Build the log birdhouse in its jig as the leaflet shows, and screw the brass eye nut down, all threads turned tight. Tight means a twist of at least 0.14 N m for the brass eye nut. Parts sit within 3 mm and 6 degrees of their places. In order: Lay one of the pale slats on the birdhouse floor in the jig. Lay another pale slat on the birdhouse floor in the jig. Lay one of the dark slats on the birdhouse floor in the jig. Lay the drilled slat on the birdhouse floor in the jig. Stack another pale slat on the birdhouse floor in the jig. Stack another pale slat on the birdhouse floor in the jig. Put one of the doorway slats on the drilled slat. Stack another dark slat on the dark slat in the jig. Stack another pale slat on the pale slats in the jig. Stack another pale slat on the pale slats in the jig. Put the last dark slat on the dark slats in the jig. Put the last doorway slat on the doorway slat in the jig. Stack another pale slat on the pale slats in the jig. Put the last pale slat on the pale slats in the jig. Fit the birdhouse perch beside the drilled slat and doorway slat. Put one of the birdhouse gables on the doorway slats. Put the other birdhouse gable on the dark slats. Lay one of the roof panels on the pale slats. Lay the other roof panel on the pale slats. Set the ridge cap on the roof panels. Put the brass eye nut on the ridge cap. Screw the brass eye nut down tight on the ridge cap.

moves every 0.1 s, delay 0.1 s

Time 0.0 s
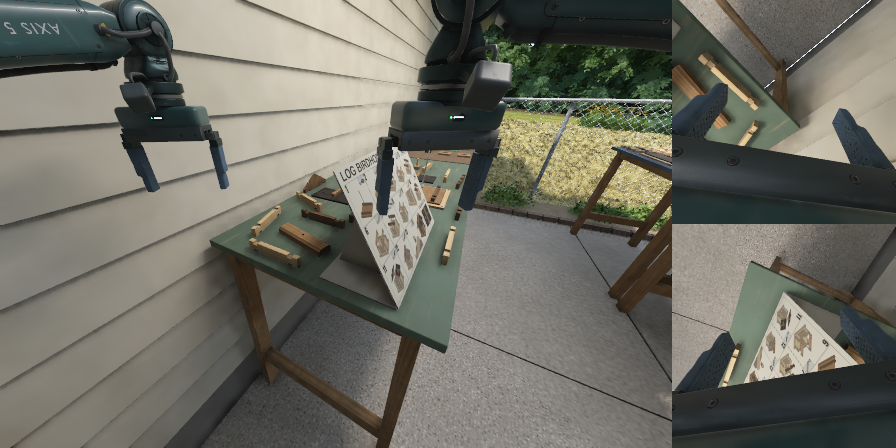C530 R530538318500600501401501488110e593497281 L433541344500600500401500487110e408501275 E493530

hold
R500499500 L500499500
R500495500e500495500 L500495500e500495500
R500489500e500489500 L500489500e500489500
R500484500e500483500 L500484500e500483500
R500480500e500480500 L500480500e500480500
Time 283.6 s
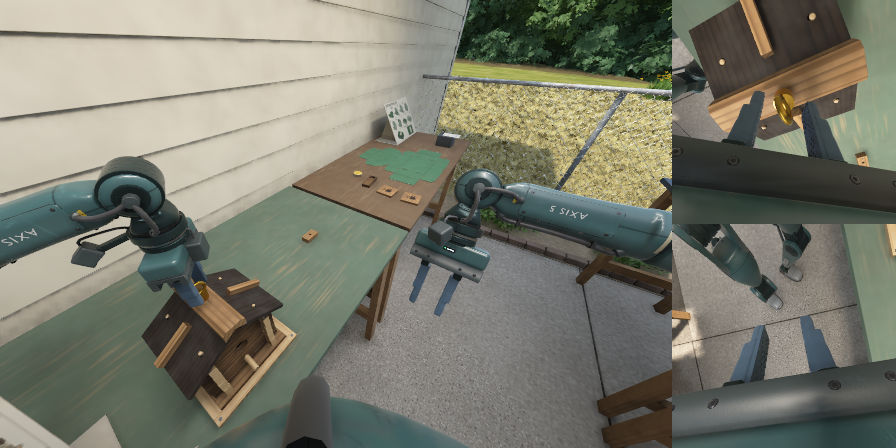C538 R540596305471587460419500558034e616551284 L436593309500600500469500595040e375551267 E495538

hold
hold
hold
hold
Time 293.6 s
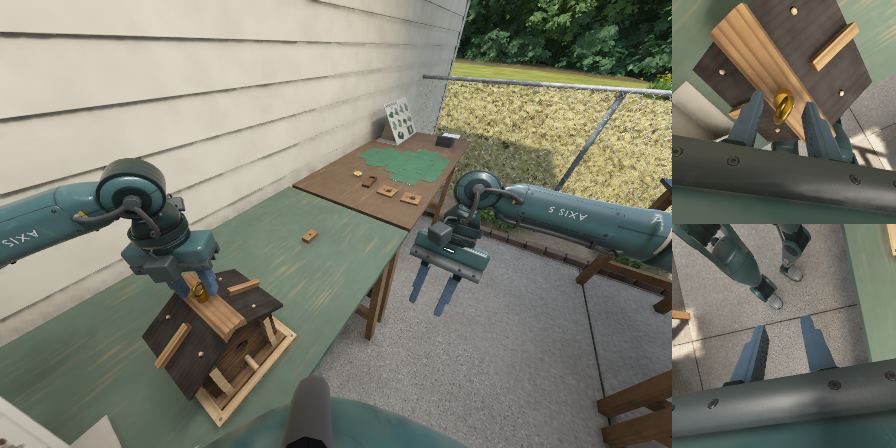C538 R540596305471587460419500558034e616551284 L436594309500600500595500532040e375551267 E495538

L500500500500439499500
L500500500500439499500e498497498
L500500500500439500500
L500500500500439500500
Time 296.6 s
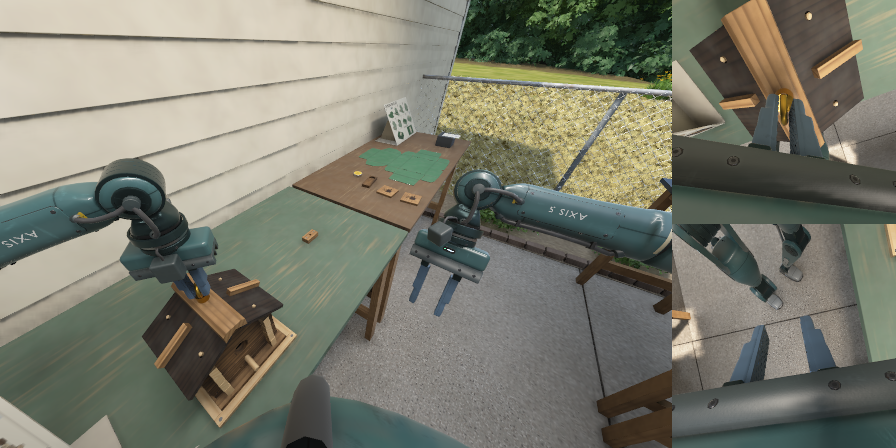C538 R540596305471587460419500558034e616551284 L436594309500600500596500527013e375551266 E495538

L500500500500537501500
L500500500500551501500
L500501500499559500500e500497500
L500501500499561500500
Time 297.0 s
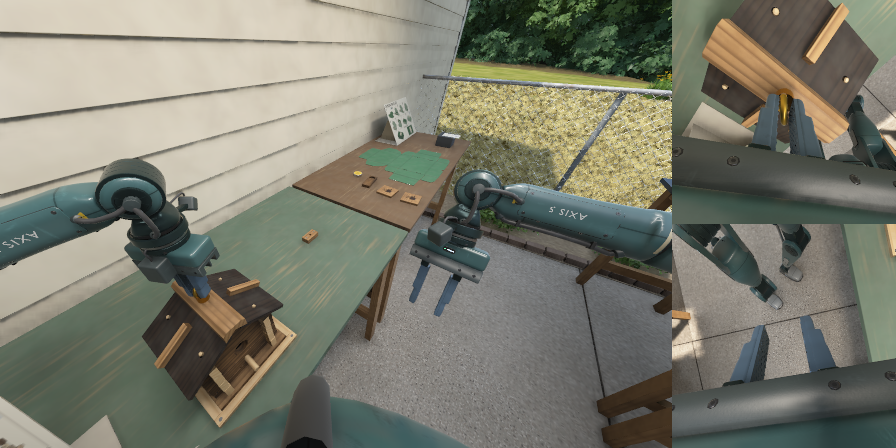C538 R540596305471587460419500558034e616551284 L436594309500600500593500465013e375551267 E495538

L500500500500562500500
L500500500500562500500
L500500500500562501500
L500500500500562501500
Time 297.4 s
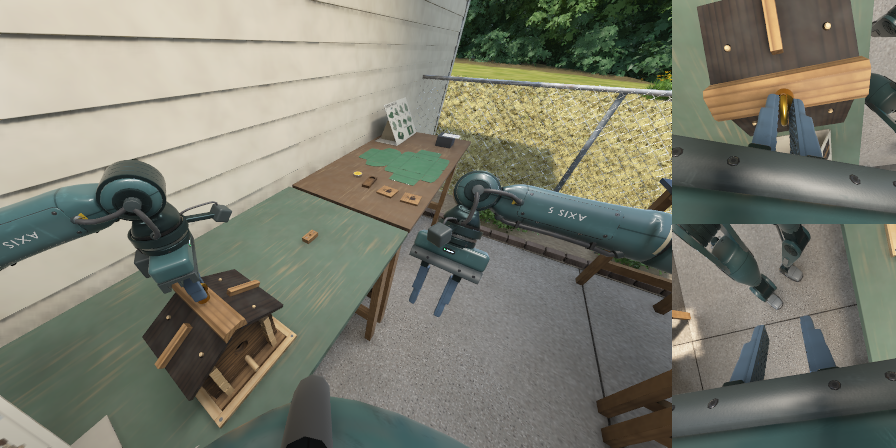C538 R540596305471587460419500558034e617551284 L436594309500600500541500409013e375551266 E495538

L500500500500562500500
L500500500499561500500e501497501
L500500500500561501500
L500500500500561501500
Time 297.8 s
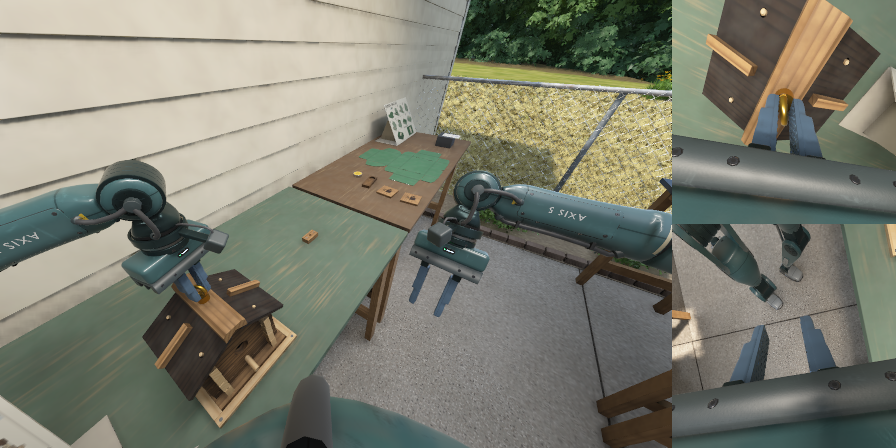C538 R540596305471587460419500558034e617551284 L436594309500600500454500411013e375551266 E495538

L500500500500562500500
L500500500499562500500
L500500499499561500500
L500500500500561501500
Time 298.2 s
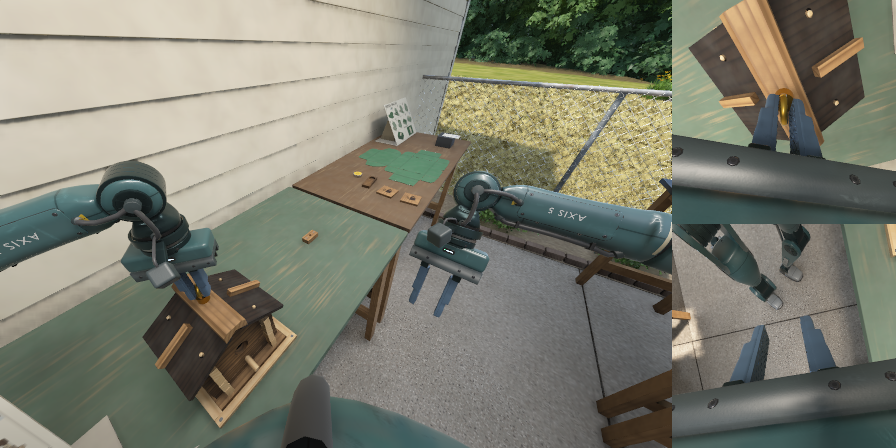C538 R540597305471587460419500558034e617551284 L436595309500600500402500481013e375552266 E495538

L500500500500562501500e499496500
L500500500500558501500
L500500500500537500500
L500500500500514500500
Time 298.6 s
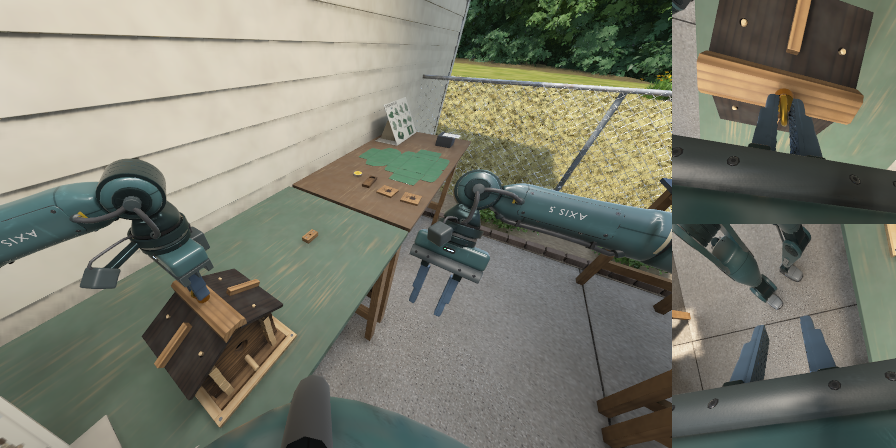C538 R540596305471587460419500558034e616551284 L436594309500600500422500563013e375550267 E495538

hold
hold
L500500500500475500527
L500500500500450500500
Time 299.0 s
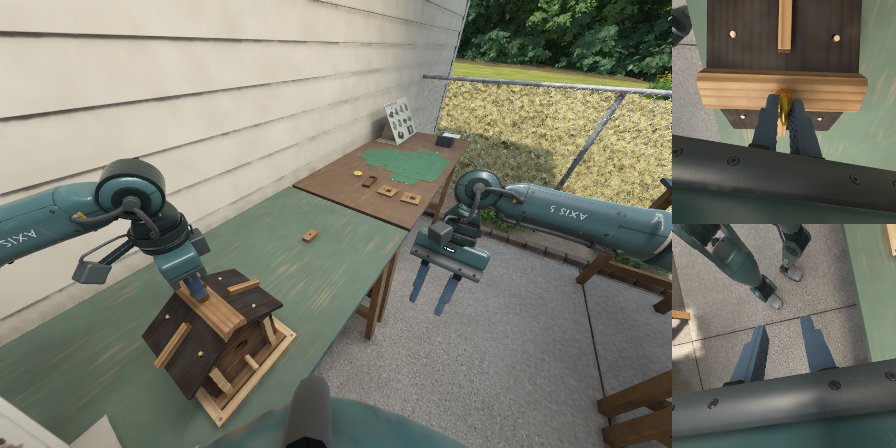C538 R540596305471587460419500558034e616551284 L436594309500600500428500570012e375550266 E495538

L500500500500439499500
L500500500500439499500
L500500500500439500500
L500500500500439500500
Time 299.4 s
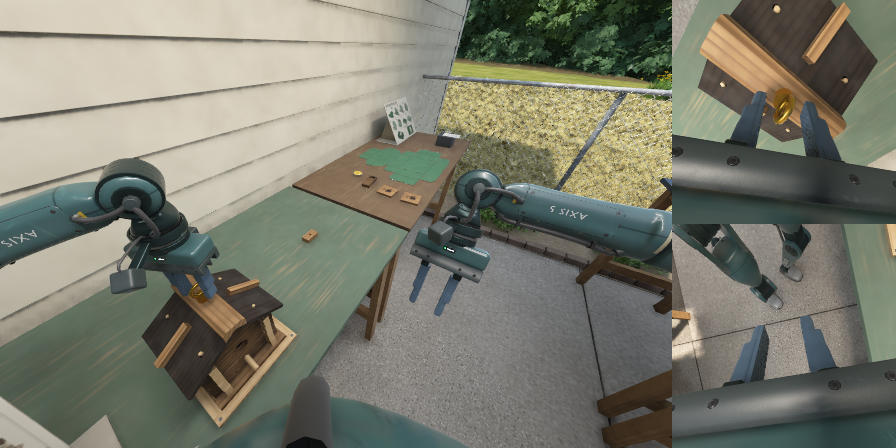C538 R540596305471587460419500558034e616551284 L436594309500600500400500501040e375551266 E495538

L500500500501438499500e500497499
L500500500501438499500
L500500500500438500500
L500501500500439500500
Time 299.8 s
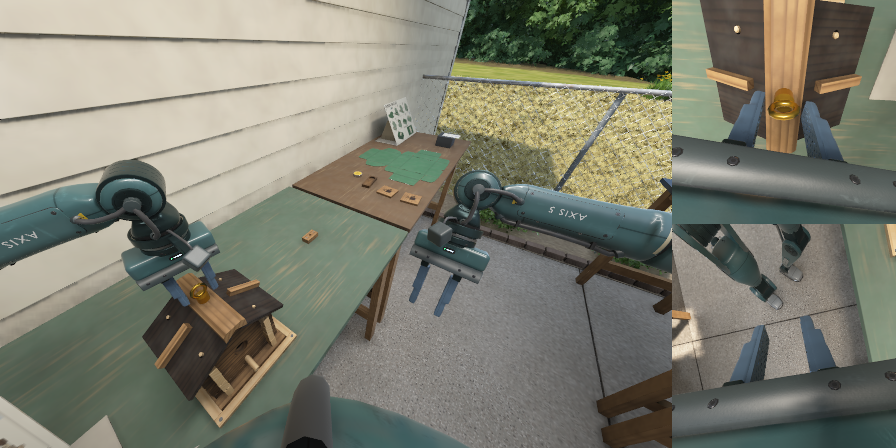C538 R540596305471587460419500558034e617551284 L436594309500600500446500416040e375551267 E495538

L500500500500439500500
L500500500501438499500
L500500500501439499500e498497498
L500500500500439500500
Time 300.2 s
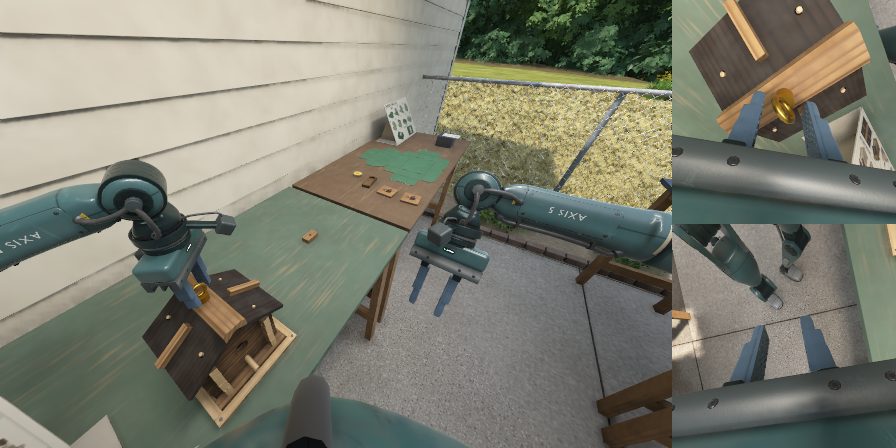C538 R540596305471587460419500558034e616551284 L436594309500600500522500402040e375552267 E495538

L500500500500438500500
L501500500500438500500
L500500499500439499500
L500500500501439499500
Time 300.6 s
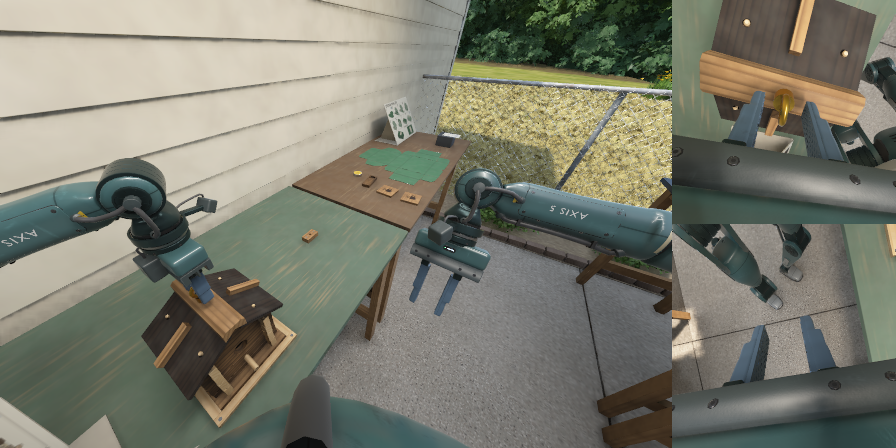C538 R540596305471587460419500558034e616551284 L436594309500600500590500456040e375550267 E495538

L500500500501439500500
L500500500500438500500e501498501
L500500500500438500500
L500500500500438500500
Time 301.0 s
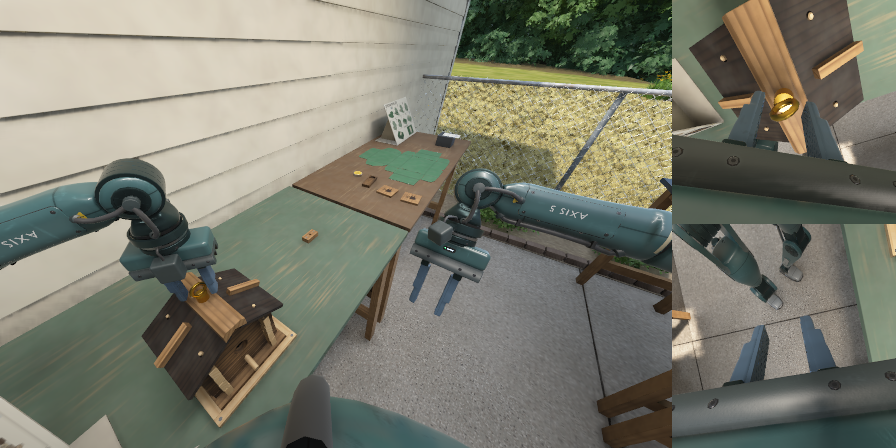C538 R540596305471587460419500558034e616551284 L436594309500600500585500552040e375551267 E495538

L500500500500439499500
L500500500500439499500
L500500500500439500500e501498501
L500500500500443500500
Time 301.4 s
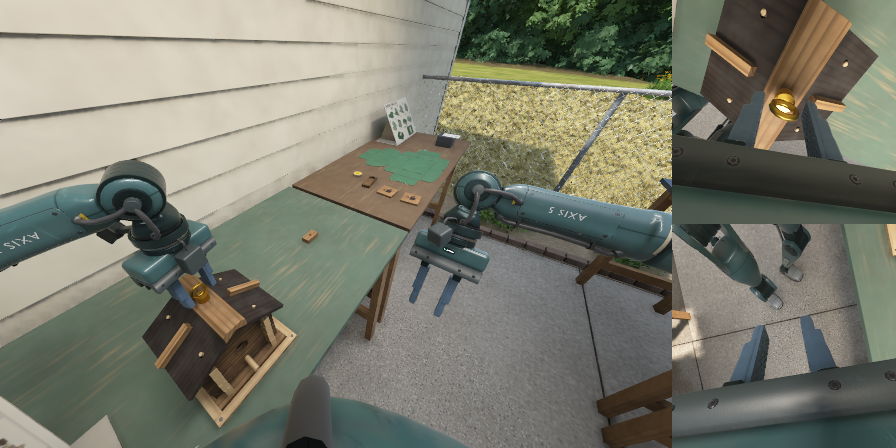C538 R540596305471587460419500558034e616551284 L436594309500600500523500597040e375552266 E495538

L500500500501463500500
hold
L500500500500498500500
hold
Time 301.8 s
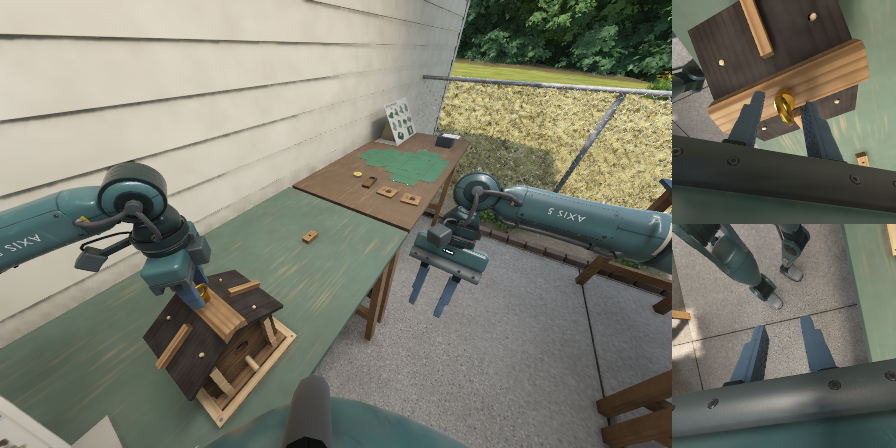C538 R540597305471587460419500558034e616551284 L436595309500600500469500595040e375552266 E495538

L500500500500500500472
hold
hold
hold
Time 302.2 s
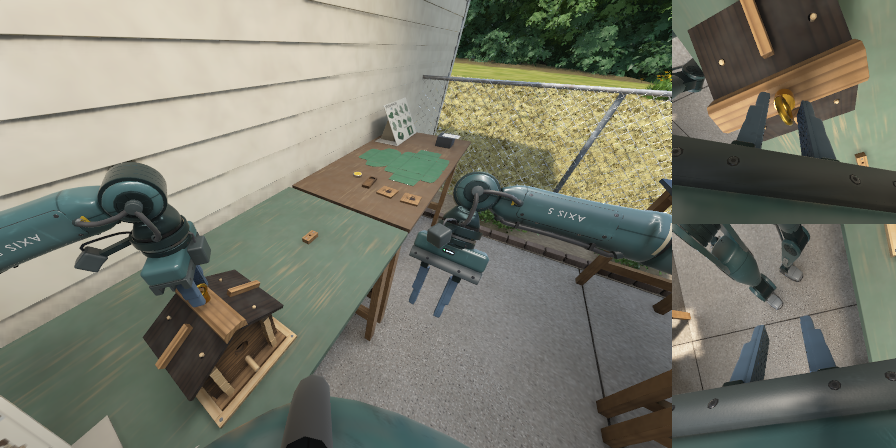C538 R540597305471587460419500558034e616551284 L436595309500600500469500595026e375552266 E495538

hold
hold
L500500500499504500500
L500500500499524500500
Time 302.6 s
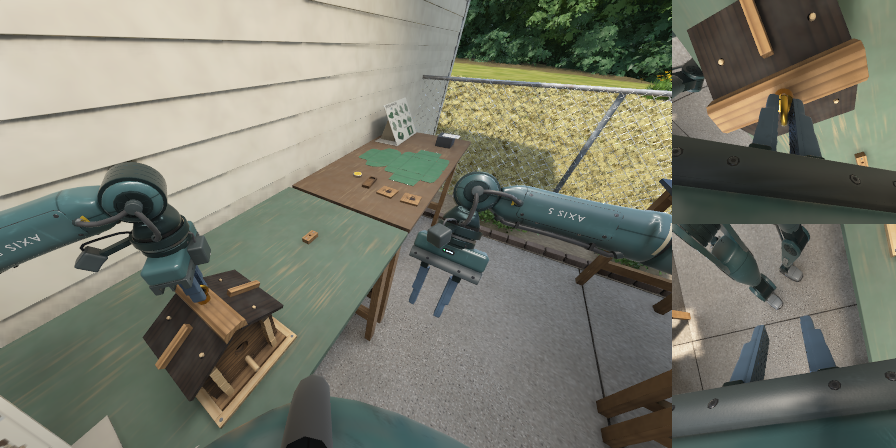C538 R540597305471587460419500558034e617551284 L436595309500600500471500596012e375552267 E495538

L500500500500546500500
L500500500500558500500
L500500500500560500500
L500500500500560501500e499496500
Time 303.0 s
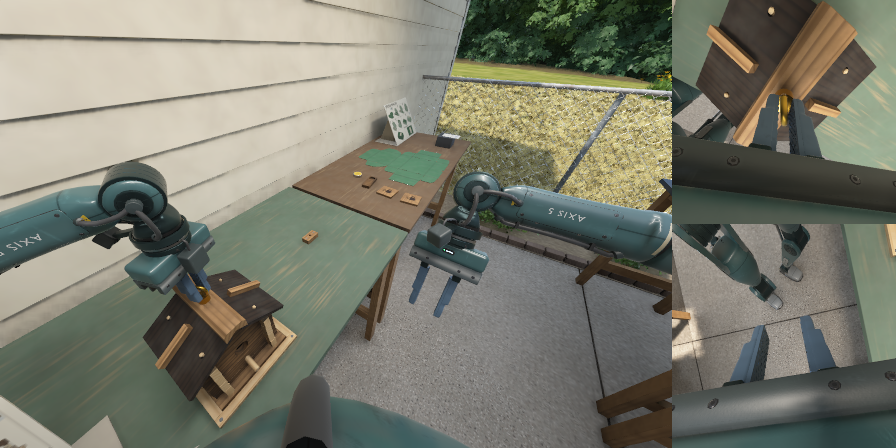C538 R540597305471587460419500558034e616551284 L436595309500600500534500594012e375552266 E495538

L500500500500560501500
L500500499500560500500
L500500499500560500500
L500500500500560500500
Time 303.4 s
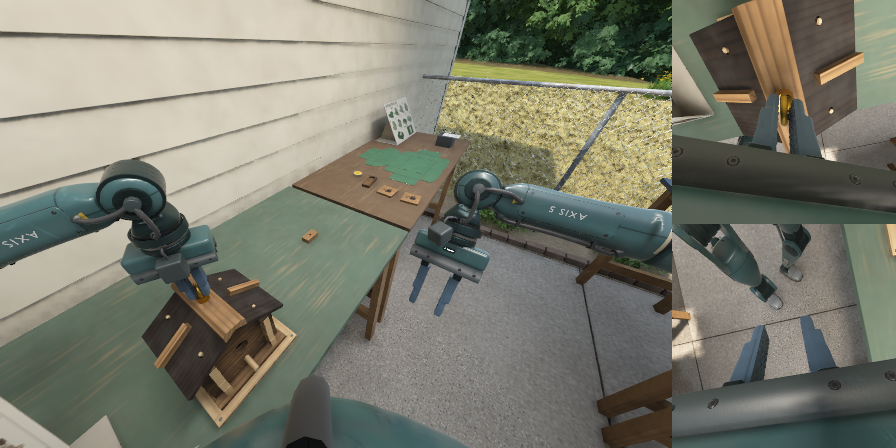C538 R540596305471587460419500558034e616551284 L436594309500600500594500534012e375551266 E495538

L500500500500561501500
L500500500500560501500
L500500500500560500500
L500500500499560500500e500497500
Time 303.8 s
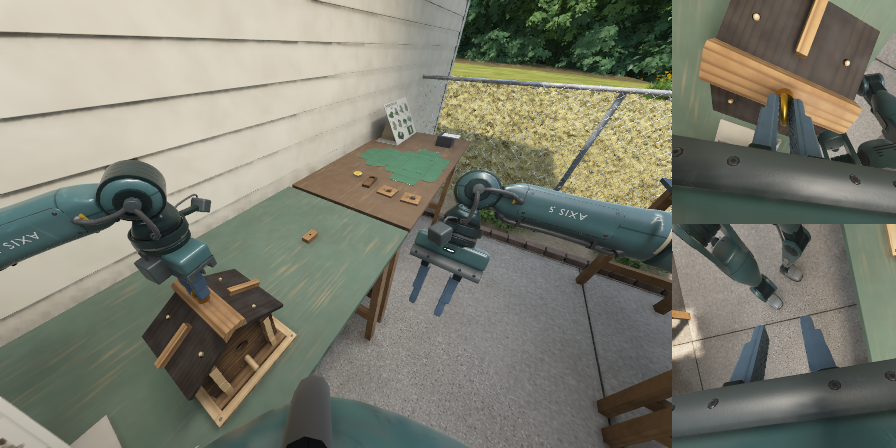C538 R540596305471587460419500558034e617551284 L436594309500600500586500450013e375551266 E495538

L500500500499557501500
L500500500500537501500
hold
L500500500500491500500
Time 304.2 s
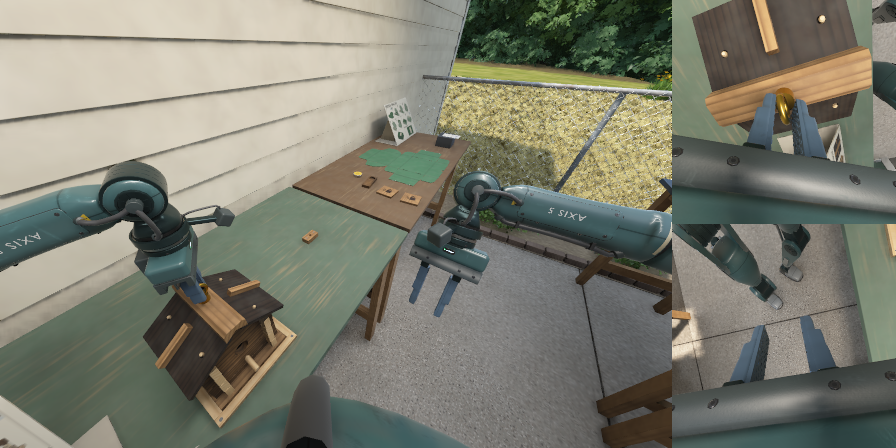C538 R540597305471587460419500558034e617551284 L436595309499600500539500408018e375551267 E495538

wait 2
L501500501
hold
L501500501500501500524
hold
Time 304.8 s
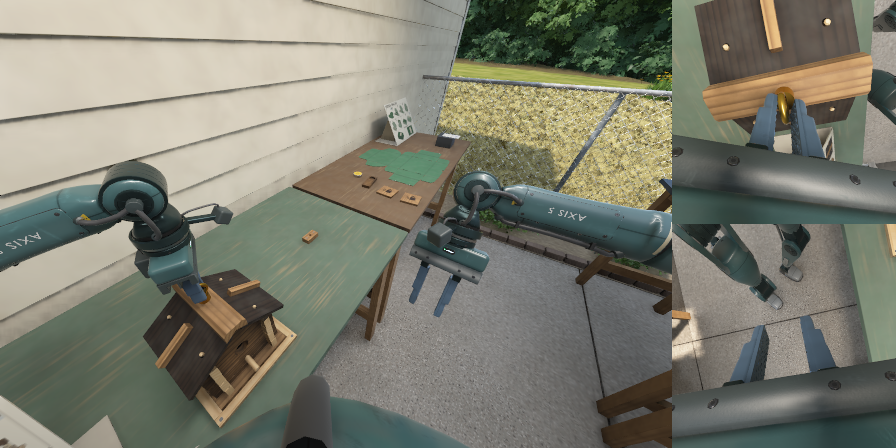C538 R540597305471587460419500558034e617551284 L436595309499600500548500413016e376551267 E495538

hold
hold
hold
hold
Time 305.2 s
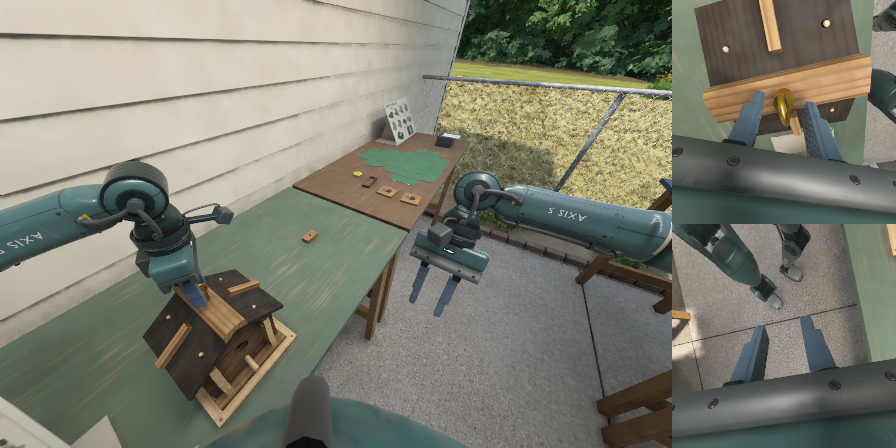C538 R540597305471587460419500558034e616551284 L436595309499600500548500412040e376551267 E495538

L500498500
L500495500
L500488500
L500480500
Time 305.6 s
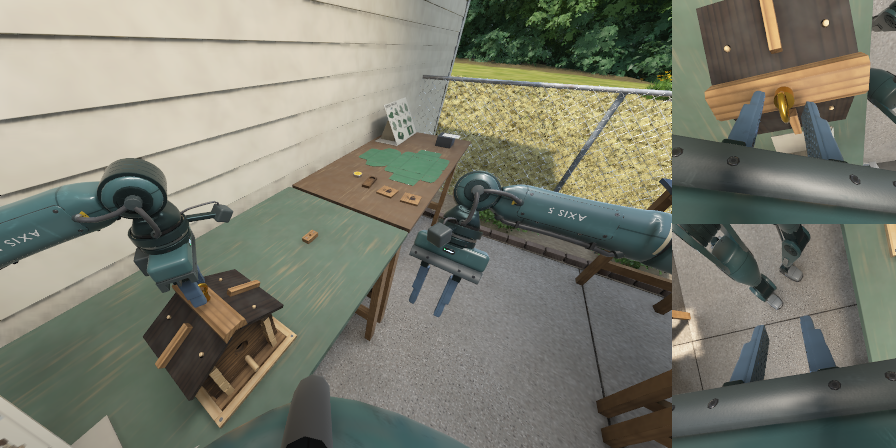C538 R540597305471587460419500558034e617551284 L436593309499600500548500412040e376551267 E495538

L497474497
L492472494
L482475488
L470481480
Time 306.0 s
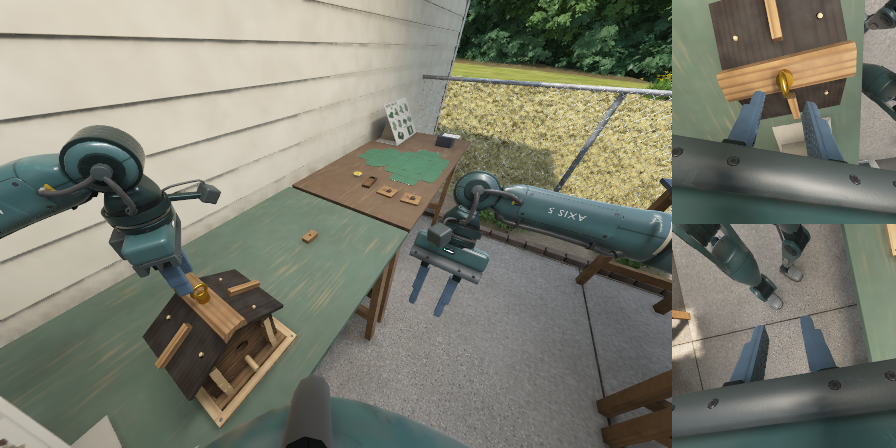C538 R540597305471587460419500558034e616551284 L434582308499600500548500412040e375547266 E495538

L460486472
L453490467
L452493466
L456494469
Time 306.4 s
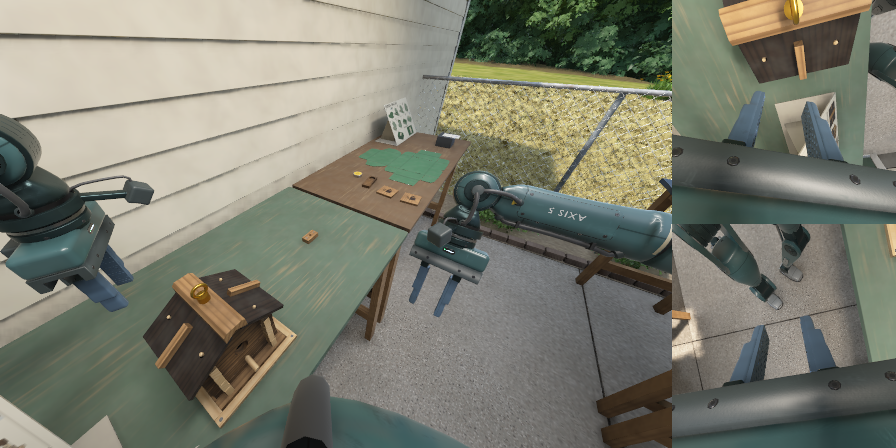C538 R540597305471587460419500558034e617551284 L416577296500600500548500412040e367545248 E495538

L465495476
L477497484
L488499491
hold
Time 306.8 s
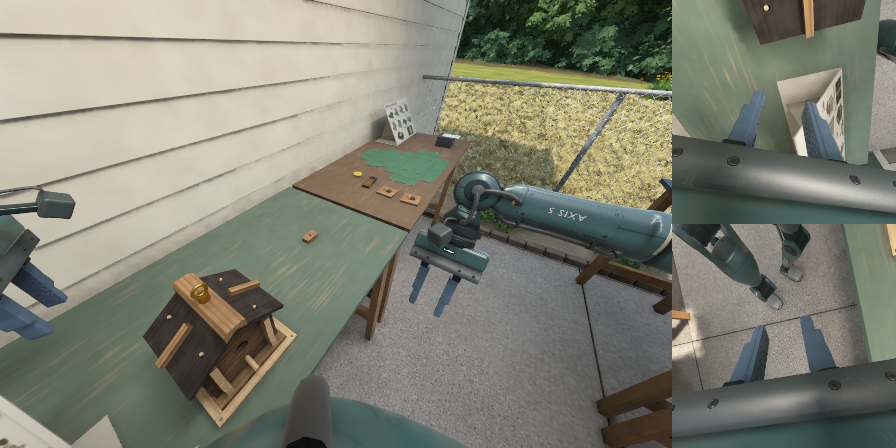C538 R540597305471587460419500558034e617551284 L403575287500600500548500412040e364543227 E495538

L499500500
hold
hold
hold
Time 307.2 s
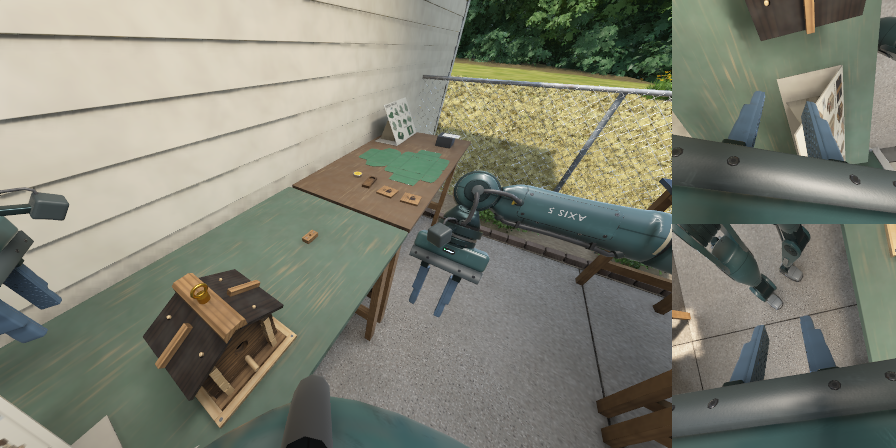C538 R540597305471587460419500558034e617551284 L403575286499600500548500412040e364543227 E495538

hold
hold
hold
hold
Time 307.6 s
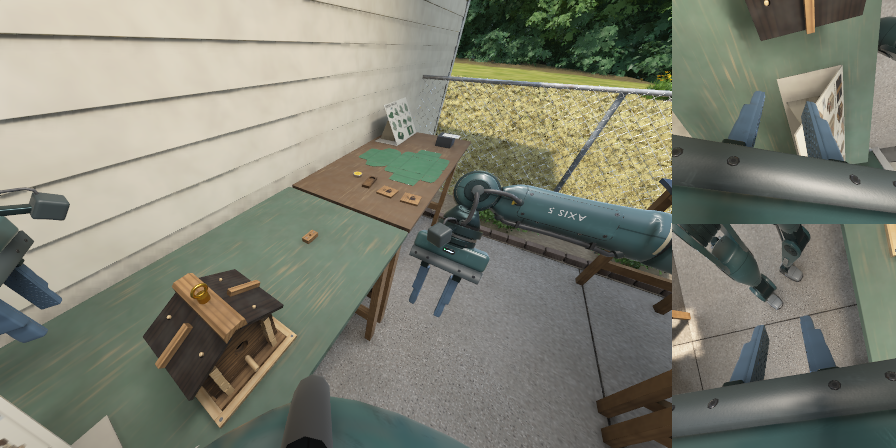C538 R540597305471587460419500558034e616551284 L403575286499600500548500412040e364543227 E495538

hold
hold
hold
hold
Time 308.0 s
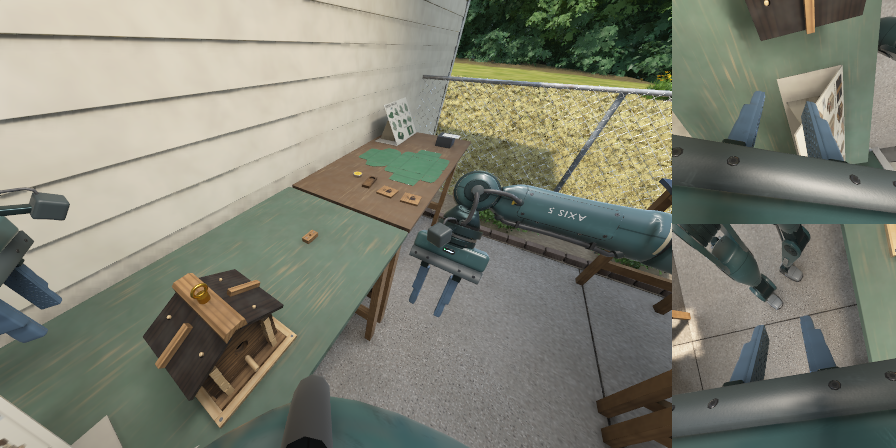C538 R540597305471587460419500558034e616551284 L403575286499600500548500412040e364543227 E495538

done
